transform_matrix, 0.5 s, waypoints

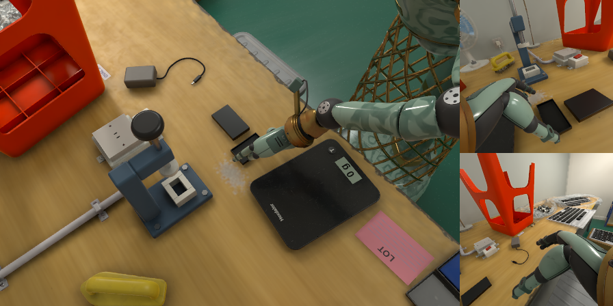R 414 -44 202, 45 61 -66, 79 -62 -3, 81, tips 13 -10 103, 18 89 104, 3 90 105. L 473 256 43, 32 -43 -84, -83 -56 -3, 57, tips 13 8 104, 13 -87 104, 5 -37 62. Camera 489 680 787, 4 -49 -87, -99 8 -9
right matrix: 0.425 0.786 0.449 0.414 0.502 -0.617 0.606 -0.044 0.753 -0.032 -0.657 0.202; gripper: 0.081; thumb: 0.013 -0.010 0.103; index: 0.018 0.089 0.104; middle: 0.003 0.090 0.105
left matrix: 0.462 -0.827 0.321 0.473 -0.705 -0.562 -0.432 0.256 0.538 -0.027 -0.843 0.043; gripper: 0.057; thumb: 0.013 0.008 0.104; index: 0.013 -0.087 0.104; middle: 0.005 -0.037 0.062

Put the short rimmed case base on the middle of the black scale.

right matrix: 0.423 0.787 0.449 0.414 0.502 -0.616 0.607 -0.044 0.755 -0.032 -0.655 0.202
left matrix: 0.451 -0.847 0.280 0.483 -0.720 -0.531 -0.446 0.241 0.527 -0.001 -0.850 0.006; gripper: 0.058; thumb: 0.013 0.008 0.103; middle: 0.005 -0.036 0.062
